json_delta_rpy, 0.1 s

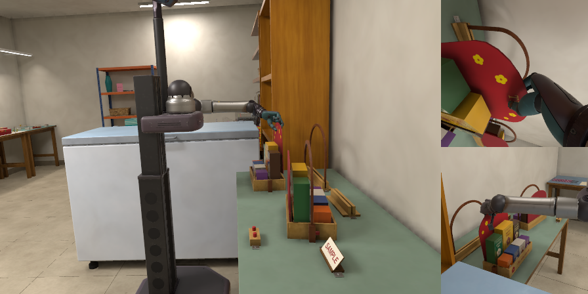R 548 271 296, 15 -80 -58, 99 14 6, 0, tips 15 39 125, 24 54 126, 7 54 125, -10 42 57, -22 41 53. Base. Camera 386 -1546 523, -9 98 -17, 100 8 -5

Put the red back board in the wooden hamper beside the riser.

{"arm": {"position": {"x": 0.8, "y": -0.1, "z": -0.2}, "rotation": {"roll": 0.6, "pitch": -0.1, "yaw": 0.5}}}
